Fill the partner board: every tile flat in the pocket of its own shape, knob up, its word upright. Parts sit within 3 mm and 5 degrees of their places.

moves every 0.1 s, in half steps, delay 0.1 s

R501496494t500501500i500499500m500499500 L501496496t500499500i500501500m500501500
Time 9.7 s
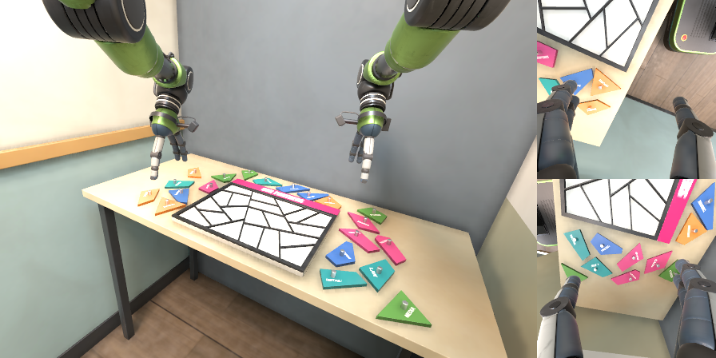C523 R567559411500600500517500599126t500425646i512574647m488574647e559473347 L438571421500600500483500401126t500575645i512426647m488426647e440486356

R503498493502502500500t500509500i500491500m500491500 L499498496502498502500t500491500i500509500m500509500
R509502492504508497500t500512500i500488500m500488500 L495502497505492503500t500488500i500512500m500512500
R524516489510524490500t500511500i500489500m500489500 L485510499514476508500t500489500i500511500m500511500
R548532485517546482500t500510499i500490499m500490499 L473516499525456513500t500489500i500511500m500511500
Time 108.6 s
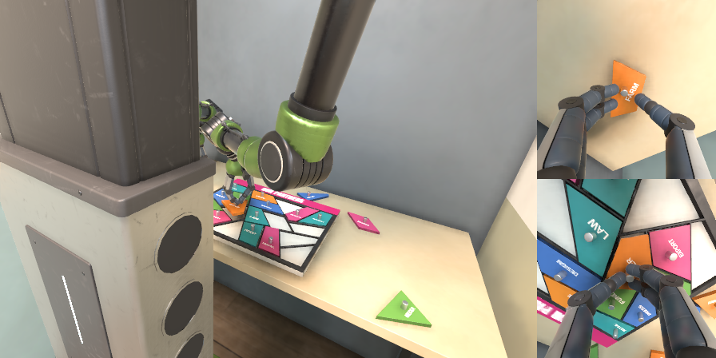C523 R486602435498600498408498460000t500491645i512508647m488509646e515538354 L432606512500600500406500465022t500520646i512481647m488481646e436527436

hold
R501504496 L502508498t500495500i500504500m500504500
R501510496 L502520498t500494500i500505500
R501516496500498500500 L502526500t500494500i500505500m500505500
R499518496 L502526498t500494500i500505500m500505500
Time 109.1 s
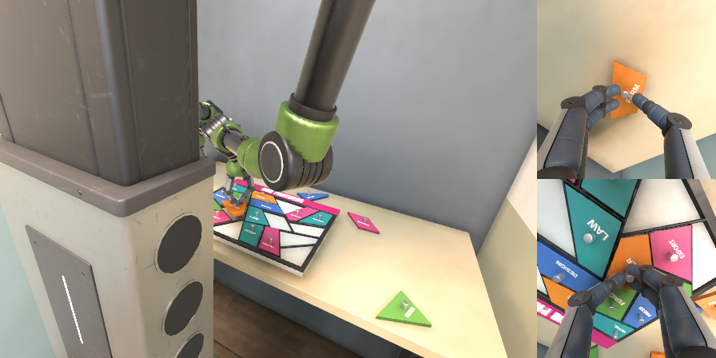C523 R486603435498600498408498460000t500491645i512508647m488509646e515538354 L432608513500600500406500465014t500515646i512485647m488484646e436527436

R499516496 L502518498t500494500i500505500m500505500
R501512496 L500510498t500494500i500505500m500505500
R502508498500500502500 Lt500494500i500505500m500505500
R502506500 Lt500499500i500505500m500499500
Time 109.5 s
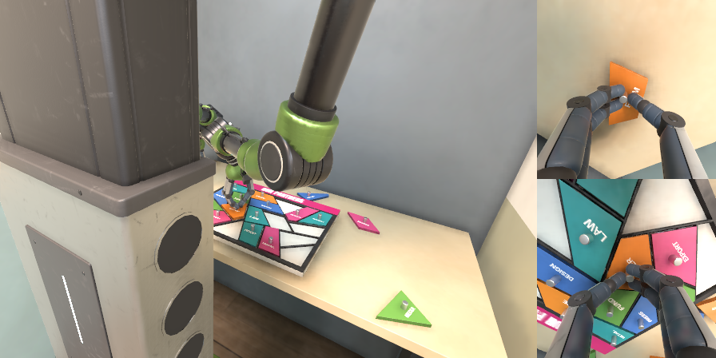C523 R486606434498600498409498459000t500491645i512508647m488509646e515538354 L432611513500600500406500465003t500509646i512490647m488489647e436526438

R500506500 Lt500500499i500506500m500499500
R498504498 Lt500495498i500503499m500503499
R499504496 Lt500495498
R501502494 L502498498
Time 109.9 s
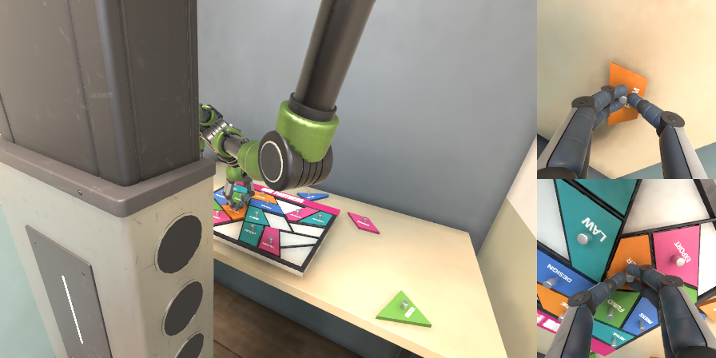C523 R486607435497600498409497459000t500491645i512508647m488509646e515538355 L432611513500600500406500465000t500508646i512493647m488489647e436526438

R503502495
Li500501499
L501488496
L501478496
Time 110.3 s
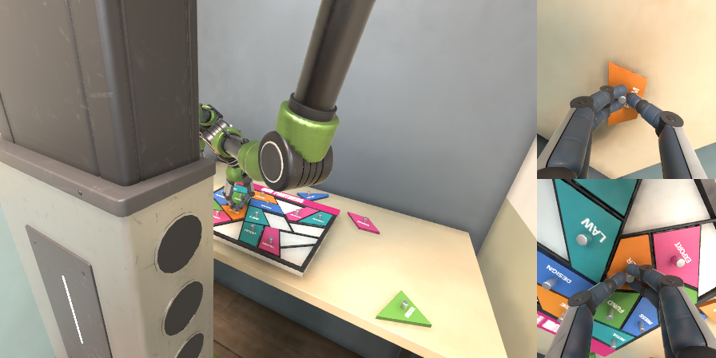C523 R486607434497600498409497459000t500491645i512508646m488509646e515538354 L432611513500600500406500465000t500508646i512492647m488489647e436526438

L500462498
L500454498
R500500498 L500462498
hold
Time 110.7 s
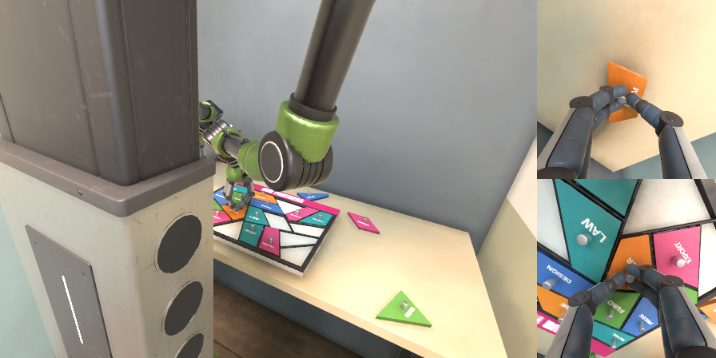C523 R486607434497600498409497459000t500491645i512508646m488509646e515538354 L432606513500600500406500465000t500507646i512492647m488488647e436527436

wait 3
Rt500502499i500498499m500498499
Rt500497500i500503500m500502500
Rt500491500i500509500m500508500
Rt500490500i500511500m500509500
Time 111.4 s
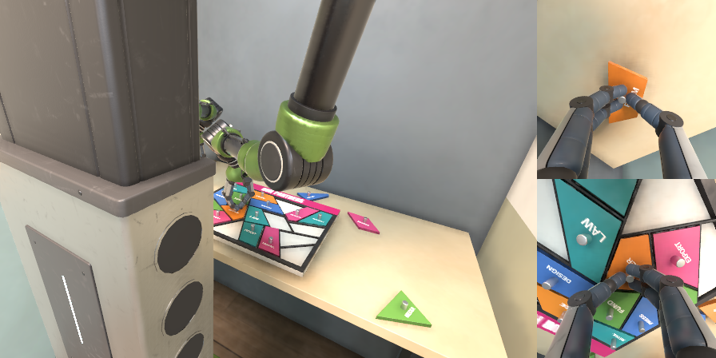C523 R486607434497600498409497459001t500491645i512508646m488509646e515538355 L432604513500600500406500465000t500507646i512492647m488488647e436528436

Rt500490500i500510500m500509500
Rt500492500i500505500m500505500
Rt500494500m500502500
Rt500496501
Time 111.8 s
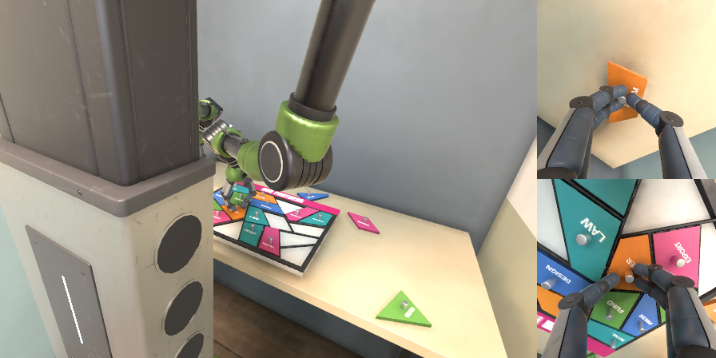C523 R486607434497600498409497459021t500481645i512519646m488519646e515538355 L432604513500600500406500465000t500507646i512492647m488488647e436528436

R502498498
R502496498
R502490498t500499501 L501492496
R502480498 L503480495500498500500
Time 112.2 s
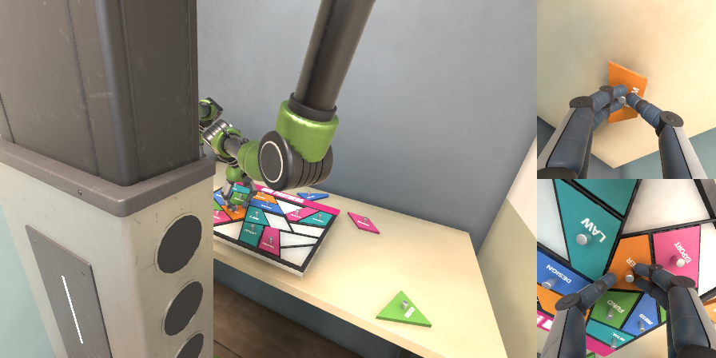C523 R486607434497600498409497459025t500477646i512519646m488519646e515538355 L432604513500600500406500465000t500507646i512492647m488488647e436528436

R505468495t500503500 L514464487508494500500
R510460490500502500500 L529446472522488498500
R527462481500508500500 L552438445540482494500
R548468466500516500500 L578438420555474487500
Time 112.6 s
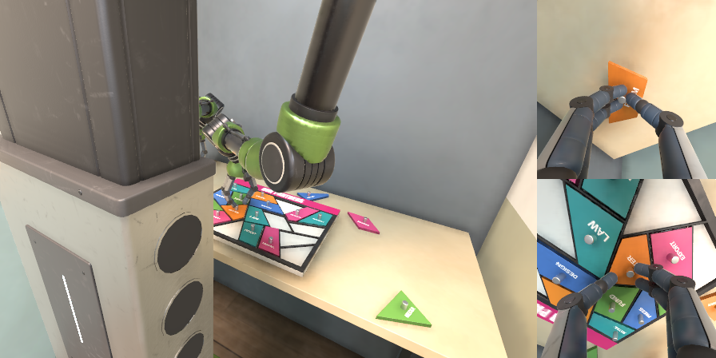C523 R487602434497600498408497460023t500479646i512519646m488519646e516538354 L434599511500600506408503462000t500507646i512492647m488488647e436530431

R572480453500522498500 L597444400559468480500
R594490441500530498500 L609454389554466473500
R607496434502536498500 L613466388541468468500
R616498428502542498500 L613476390528470464500
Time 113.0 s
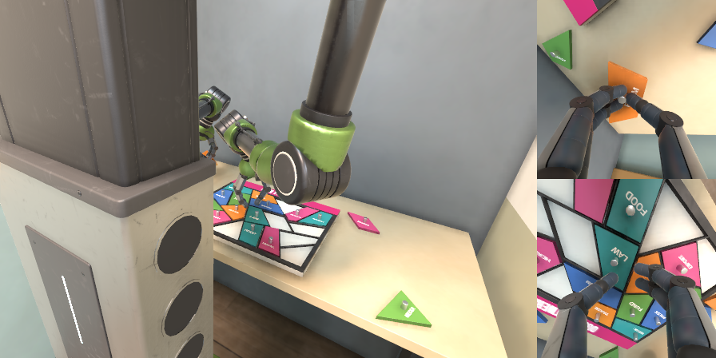C523 R498599427497600499404497472022t500480646i512519646m488519646e520540347 L450590497506593537416525451000t500507646i512492647m488489647e434539406

R624500423500546498500 L613484392517474460500
R629500418500550498500 L613488392508476460500
R634500413500556498500 L613492392499480462500
R637500406500562498500 L613494392493482463500
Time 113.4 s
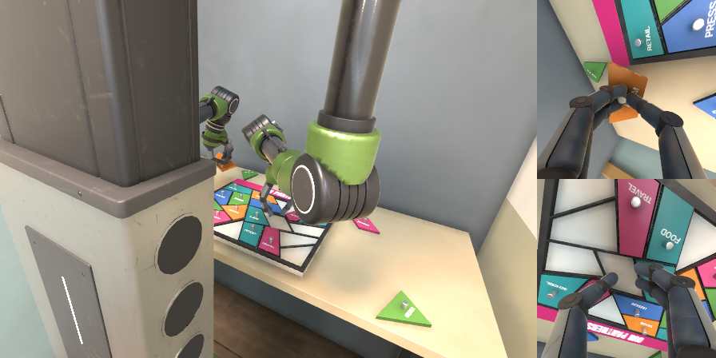C523 R518599415497600500400497497022t500480646i512519646m488519646e527541334 L468587480518586548432546443000t500507646i512492647m488489647e429541389

R637500400500568498500 L613496392485484464500
R638500392500574498500 L614498394481484467500
R637500386499580496500 L614500394477486468500
R634500380497586496500 L614502394474486470500
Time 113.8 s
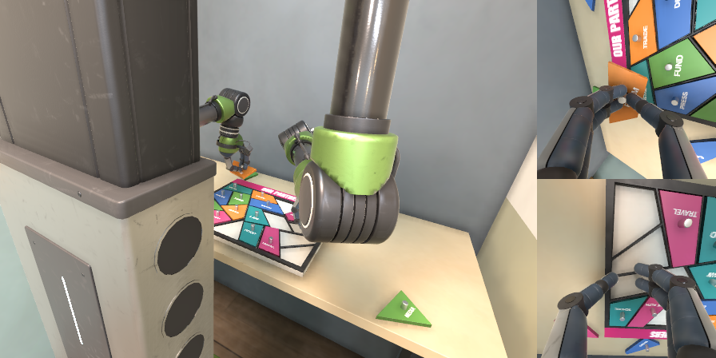C523 R541599399497600501406497535022t500480646i512519646m488519646e527539320 L487586463529584545447553434000t500507646i512492647m488489647e425540384

R628500373497592496500 L614504394471486475500
R621500368497596496500 L614504394468484480500
R614500364497598496500 L616506396464484485500
R607500361497600496500 L616508396462482491500
